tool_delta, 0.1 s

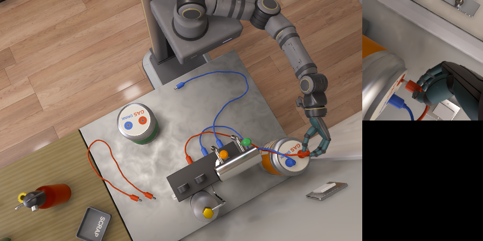R 411 902 54, -49 32 -81, 85 -3 -53, 11, tips 13 27 104, 17 53 105, 3 49 105. Base. Camera 1146, 0 99 17, 100 0 0

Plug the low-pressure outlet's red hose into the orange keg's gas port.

R502499502500500500489t502517494i499488496m500495498
